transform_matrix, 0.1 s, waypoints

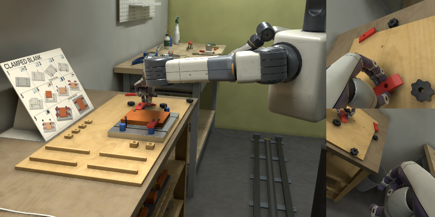R 505 -248 161, 4 3 -100, 91 41 5, 17, tips 15 25 124, 15 69 125, 6 43 74, -10 41 66, -22 39 59. L 710 121 31, 1 -1 -100, -93 38 -1, 19, tips 16 -32 123, 23 -66 125, 6 -65 124, -10 -41 57, -21 -41 52. Base. Camera -495 1221 494, 68 -68 -29, -70 -71 3
right matrix: -0.410 0.911 0.039 0.505 0.912 0.409 0.031 -0.248 0.012 0.048 -0.999 0.161; gripper: 0.017; thumb: 0.015 0.025 0.124; index: 0.015 0.069 0.125; middle: 0.006 0.043 0.074; ring: -0.010 0.041 0.066; little: -0.022 0.039 0.059
left matrix: -0.380 -0.925 0.011 0.710 -0.925 0.380 -0.006 0.121 0.001 -0.012 -1.000 0.031; gripper: 0.019; thumb: 0.016 -0.032 0.123; index: 0.023 -0.066 0.125; middle: 0.006 -0.065 0.124; ring: -0.010 -0.041 0.057; little: -0.021 -0.041 0.052
base: 0.000 0.000 0.000

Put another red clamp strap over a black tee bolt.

right matrix: -0.410 0.911 0.048 0.505 0.912 0.409 0.033 -0.248 0.011 0.057 -0.998 0.161; gripper: 0.016; index: 0.015 0.068 0.125; middle: 0.006 0.044 0.074; ring: -0.010 0.041 0.064; little: -0.021 0.039 0.058
left matrix: -0.381 -0.924 0.011 0.702 -0.924 0.381 -0.005 0.132 0.001 -0.012 -1.000 0.098; gripper: 0.004; thumb: 0.017 -0.051 0.116; index: 0.022 -0.055 0.122; middle: 0.005 -0.056 0.120; little: -0.021 -0.042 0.051
